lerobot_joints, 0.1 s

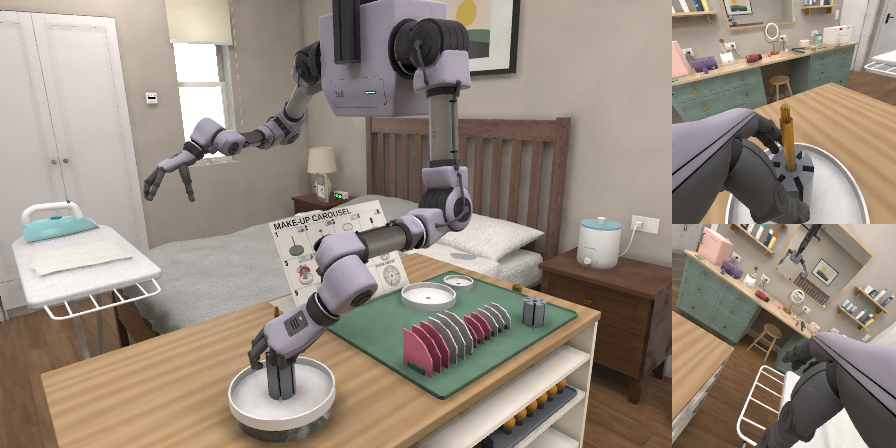R joints -23 54 126 19 -51 44, 439 -412 345, 19 1 -98, 98 -7 19, 96, tips 15 -12 123, 26 105 124, 5 106 125, -16 106 122, -40 102 103. L joints 0 9 90 45 -59 -12, 459 207 131, -10 -48 -87, -98 21 0, 72, tips 15 -3 124, 24 -90 125, 5 -90 126, -11 -40 66, -27 -38 59. Torso joints 679. Base. Camera 839 913 603, -58 -77 -26, -80 60 -4
{"right_j1.pos": -22.7, "right_j2.pos": 54.3, "right_j3.pos": 126.1, "right_j4.pos": 19.0, "right_j5.pos": -50.8, "right_j6.pos": 43.9, "right_grip.pos": 100, "right_thumb_x.pos": 15.0, "right_thumb_y.pos": -12.1, "right_thumb_z.pos": 123.1, "right_index_x.pos": 25.9, "right_index_y.pos": 105.4, "right_index_z.pos": 124.4, "right_middle_x.pos": 5.0, "right_middle_y.pos": 106.3, "right_middle_z.pos": 125.3, "right_ring_x.pos": -16.1, "right_ring_y.pos": 106.2, "right_ring_z.pos": 121.7, "right_little_x.pos": -39.7, "right_little_y.pos": 102.0, "right_little_z.pos": 103.2, "left_j1.pos": 0.1, "left_j2.pos": 9.4, "left_j3.pos": 89.7, "left_j4.pos": 45.4, "left_j5.pos": -59.3, "left_j6.pos": -12.3, "left_grip.pos": 75, "left_thumb_x.pos": 15.0, "left_thumb_y.pos": -3.2, "left_thumb_z.pos": 124.3, "left_index_x.pos": 24.5, "left_index_y.pos": -90.5, "left_index_z.pos": 125.5, "left_middle_x.pos": 5.0, "left_middle_y.pos": -90.4, "left_middle_z.pos": 125.8, "left_ring_x.pos": -11.3, "left_ring_y.pos": -40.1, "left_ring_z.pos": 65.6, "left_little_x.pos": -27.1, "left_little_y.pos": -38.0, "left_little_z.pos": 59.2, "t1.pos": 679.0, "forward.pos": 0.0, "left.pos": 0.0, "turn_left.pos": 0.0}

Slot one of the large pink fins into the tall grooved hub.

{"right_j1.pos": -22.7, "right_j2.pos": 54.2, "right_j3.pos": 126.1, "right_j4.pos": 19.0, "right_j5.pos": -50.8, "right_j6.pos": 43.8, "right_grip.pos": 100, "right_thumb_x.pos": 15.0, "right_thumb_y.pos": -12.0, "right_thumb_z.pos": 123.1, "right_index_x.pos": 25.9, "right_index_y.pos": 105.4, "right_index_z.pos": 124.4, "right_middle_x.pos": 5.0, "right_middle_y.pos": 106.3, "right_middle_z.pos": 125.3, "right_ring_x.pos": -16.1, "right_ring_y.pos": 106.2, "right_ring_z.pos": 121.8, "right_little_x.pos": -39.7, "right_little_y.pos": 102.0, "right_little_z.pos": 103.2, "left_j1.pos": 0.2, "left_j2.pos": 12.0, "left_j3.pos": 91.7, "left_j4.pos": 47.2, "left_j5.pos": -60.8, "left_j6.pos": -10.5, "left_grip.pos": 75, "left_thumb_x.pos": 15.2, "left_thumb_y.pos": -3.3, "left_thumb_z.pos": 124.3, "left_index_x.pos": 24.6, "left_index_y.pos": -90.1, "left_index_z.pos": 125.4, "left_middle_x.pos": 5.0, "left_middle_y.pos": -90.6, "left_middle_z.pos": 125.8, "left_ring_x.pos": -11.3, "left_ring_y.pos": -40.2, "left_ring_z.pos": 66.1, "left_little_x.pos": -27.3, "left_little_y.pos": -38.0, "left_little_z.pos": 58.7, "t1.pos": 679.0, "forward.pos": -0.1, "left.pos": 0.0, "turn_left.pos": 0.0}
